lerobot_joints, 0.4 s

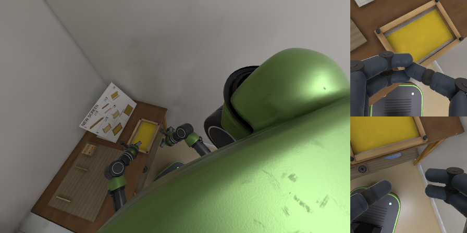R joints -3 -37 131 38 -78 55, 333 -140 1017, 58 3 -82, 33 -92 20, 40, tips 0 -29 130, 12 28 130, -12 28 131. L joints -15 -27 123 46 -58 81, 401 65 1021, 56 -14 -82, -4 -99 14, 0, tips 0 4 130, 12 -4 131, -12 -4 131. Torso joints 807. Base. Head -37 62. Camera 82 -39 1794, 38 -28 -88, -60 -80 0
{"right_j1.pos": -3.1, "right_j2.pos": -37.1, "right_j3.pos": 131.1, "right_j4.pos": 38.1, "right_j5.pos": -78.0, "right_j6.pos": 55.1, "right_grip.pos": 32, "right_thumb_x.pos": 0.0, "right_thumb_y.pos": -29.4, "right_thumb_z.pos": 129.6, "right_index_x.pos": 11.5, "right_index_y.pos": 27.6, "right_index_z.pos": 130.3, "right_middle_x.pos": -11.5, "right_middle_y.pos": 27.5, "right_middle_z.pos": 130.7, "left_j1.pos": -15.4, "left_j2.pos": -27.1, "left_j3.pos": 122.7, "left_j4.pos": 45.8, "left_j5.pos": -58.2, "left_j6.pos": 80.9, "left_grip.pos": 0, "left_thumb_x.pos": 0.0, "left_thumb_y.pos": 4.4, "left_thumb_z.pos": 129.5, "left_index_x.pos": 11.5, "left_index_y.pos": -3.9, "left_index_z.pos": 131.2, "left_middle_x.pos": -11.5, "left_middle_y.pos": -4.1, "left_middle_z.pos": 131.0, "t1.pos": 807.2, "forward.pos": 0.0, "left.pos": 0.0, "turn_left.pos": 0.0, "pan.pos": -36.9, "tilt.pos": 62.0}

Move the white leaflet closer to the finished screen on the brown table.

{"right_j1.pos": -3.1, "right_j2.pos": -37.1, "right_j3.pos": 131.1, "right_j4.pos": 38.1, "right_j5.pos": -78.0, "right_j6.pos": 55.1, "right_grip.pos": 32, "right_thumb_x.pos": 0.0, "right_thumb_y.pos": -29.3, "right_thumb_z.pos": 129.7, "right_index_x.pos": 11.5, "right_index_y.pos": 27.2, "right_index_z.pos": 130.0, "right_middle_x.pos": -11.5, "right_middle_y.pos": 27.8, "right_middle_z.pos": 130.8, "left_j1.pos": -15.4, "left_j2.pos": -27.2, "left_j3.pos": 122.8, "left_j4.pos": 45.8, "left_j5.pos": -58.2, "left_j6.pos": 80.9, "left_grip.pos": 0, "left_thumb_x.pos": 0.0, "left_thumb_y.pos": 4.0, "left_thumb_z.pos": 129.5, "left_index_x.pos": 11.5, "left_index_y.pos": -3.3, "left_index_z.pos": 130.9, "left_middle_x.pos": -11.5, "left_middle_y.pos": -3.2, "left_middle_z.pos": 130.5, "t1.pos": 807.3, "forward.pos": 3.2, "left.pos": -6.4, "turn_left.pos": 8.1, "pan.pos": -36.9, "tilt.pos": 62.0}
